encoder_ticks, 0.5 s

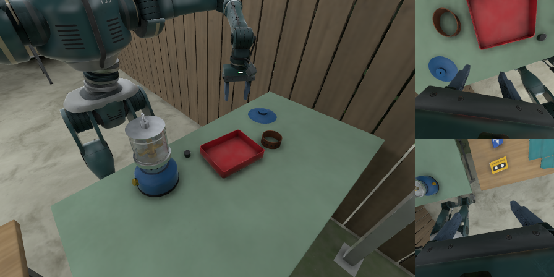R joints 154 -12 119 104 30 75 114, 322 -446 453, 0 0 -100, 0 -100 0, 110. L joints 108 73 -122 111 90 -75 2, 400 364 187, 0 0 -100, -57 -82 0, 64. Torso joints 434. Base. Camera 858 -179 570, -58 50 -65, 65 76 0
3799,1910,3397,3229,2384,2905,3344,110,3279,2877,665,3309,3074,1195,2069,64,434,0,0,2048

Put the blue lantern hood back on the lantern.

3799,1910,3397,3229,2384,2906,3345,110,3158,2946,652,3083,3083,1311,1785,64,434,0,0,2048
